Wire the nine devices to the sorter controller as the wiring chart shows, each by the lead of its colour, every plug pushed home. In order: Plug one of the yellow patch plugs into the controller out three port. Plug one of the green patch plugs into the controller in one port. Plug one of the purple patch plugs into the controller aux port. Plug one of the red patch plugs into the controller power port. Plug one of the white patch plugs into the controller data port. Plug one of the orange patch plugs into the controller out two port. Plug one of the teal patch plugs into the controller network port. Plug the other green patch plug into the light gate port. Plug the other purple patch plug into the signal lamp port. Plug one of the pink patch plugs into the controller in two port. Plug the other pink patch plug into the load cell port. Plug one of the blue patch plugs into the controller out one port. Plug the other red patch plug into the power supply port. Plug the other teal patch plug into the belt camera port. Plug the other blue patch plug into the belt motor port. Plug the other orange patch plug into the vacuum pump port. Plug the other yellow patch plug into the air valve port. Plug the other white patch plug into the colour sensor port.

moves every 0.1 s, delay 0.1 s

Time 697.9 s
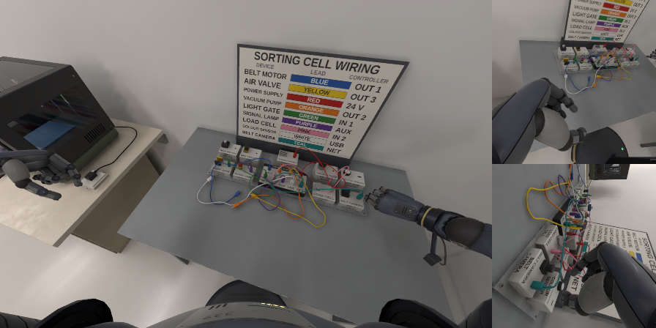C550 R615637323518567572405494530016t515525624i515569625m506543574r490541565l478539559e639550229 L398585304564565459464477409016t514475625i515432626m506457574r490460566l479461559e362548224 E500550

R496467491484509511500
R495467492483510513500
R494467492482510514500
R494468491481511514500
R494470492481511514500
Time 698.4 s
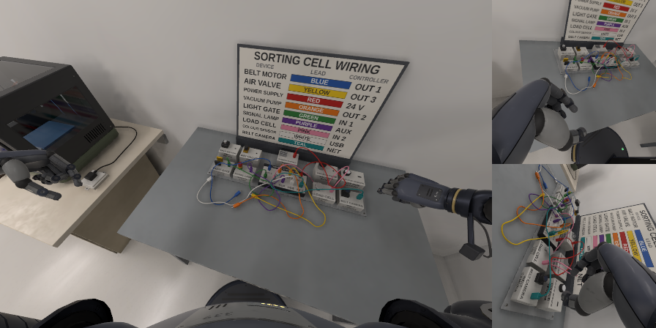C551 R612619317511589545414486549016t515525624i515569625m506543574r490540566l478539559e636531225 L398585304564565459464477409016t514475625i515432626m506457574r490460566l479461559e362548224 E500550

R494471493481511514500
R495473493481511514500
R496474493481511514500
R496475492481511514500
R496476492481511514500
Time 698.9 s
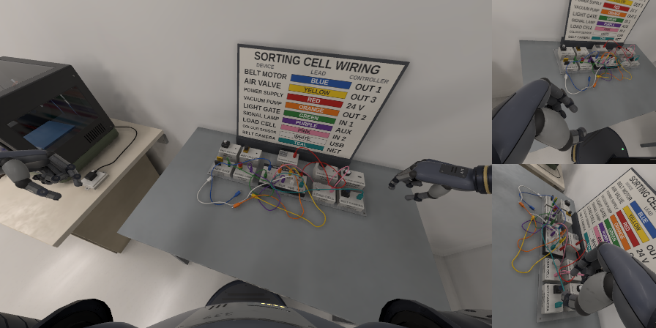C551 R608604311492599509430488571016t515525624i515569625m506543574r490540566l478539559e628509232 L398585304564565459464477409016t514475625i515432626m506457574r490460566l479461559e362548224 E500550

R496478493481511514500
R497479493481511514500
R497480493481511514500
R497482493481510513500
R498483494481510513500
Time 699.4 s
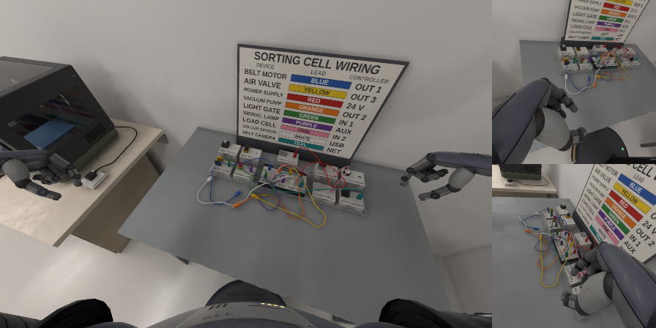C551 R605592306465591479449500586016t515525624i515569625m506543574r490540566l478539559e620498240 L398585304564565459464477409016t514475625i515432626m506457574r490460566l479461559e362548224 E500550

R498485494481511513500
R499488495482511514500e498502510
R499492496482511514500e502507509
R500495497486508510500e502505508
hold
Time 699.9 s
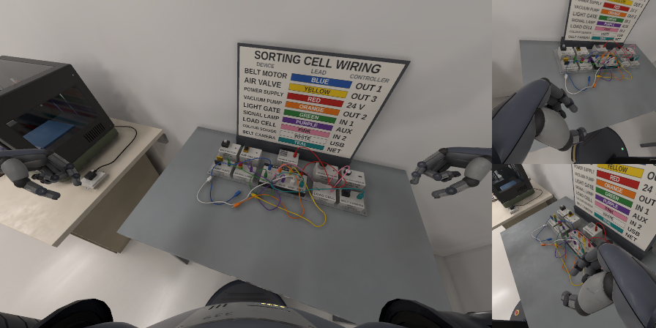C551 R603584302438568461465520591016t515525624i515569625m506543574r490540566l478539559e617496247 L398584304564565459464477409016t514475625i515432626m506457574r490460566l479461559e362548224 E500550

hold
R500500500500500500500
R500500500
hold
L502500502501500500500
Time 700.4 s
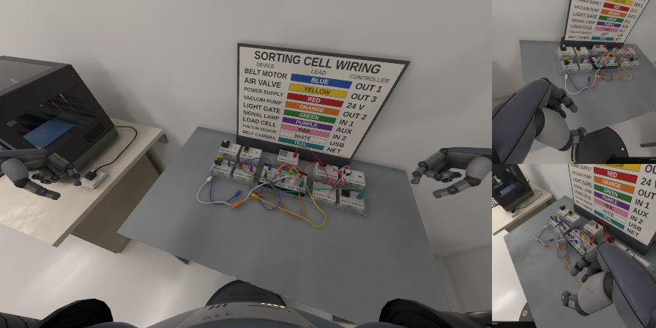C551 R603583302436565460466522591016t515525624i515569625m506543574r490540566l478539559e617497248 L398585304564565459464477409016t514475625i515432626m506457574r490460566l479461559e362548224 E500550

L505501506502501500500
L508502511504501500500
L512503517506502500500
L517504522508502499500
L523506527510502499500
